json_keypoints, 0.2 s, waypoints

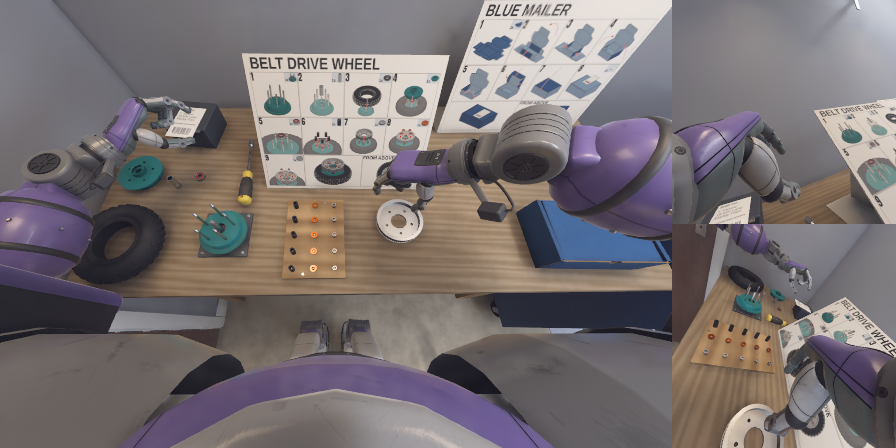R 314 -123 143, 3 4 -100, 47 88 5, 45, tips 15 6 124, 15 87 126, 6 44 74, -10 41 66. L 483 330 177, 51 -62 -60, -72 9 -69, 30, tips 15 -16 125, 15 -77 125, 6 -43 75, -10 -40 67. Base. Head 0 66. Camera 81 0 538, 41 0 -91, 0 -100 0
{"right": {"points": [311.4, -128.1, 263.3, 299.3, -151.7, 141.8, 329.6, -94.3, 145.0], "thumb": [14.9, 5.6, 124.5], "index": [15.0, 87.5, 125.5], "middle": [6.1, 43.7, 74.4], "ring": [-10.0, 40.5, 66.2]}, "left": {"points": [422.1, 403.9, 248.8, 465.1, 331.9, 159.4, 500.7, 327.7, 193.7], "thumb": [14.9, -15.9, 124.5], "index": [15.1, -77.5, 125.4], "middle": [6.2, -43.4, 74.8], "ring": [-10.0, -40.2, 66.5]}, "base": [0.0, 0.0, 0.000], "head": [-0.001, 1.149]}

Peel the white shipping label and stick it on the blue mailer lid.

{"right": {"points": [311.2, -128.1, 263.4, 299.0, -151.6, 142.0, 329.1, -94.6, 145.1], "thumb": [14.9, 5.7, 124.5], "index": [15.1, 87.7, 125.5], "middle": [6.1, 43.7, 74.2], "ring": [-10.0, 40.6, 65.9]}, "left": {"points": [421.4, 403.9, 249.1, 464.5, 331.9, 159.8, 499.9, 327.7, 194.0], "thumb": [15.0, -15.7, 124.5], "index": [15.0, -77.2, 125.4], "middle": [6.2, -43.5, 74.3], "ring": [-10.0, -40.2, 66.7]}, "base": [3.5, 15.1, -0.001]}
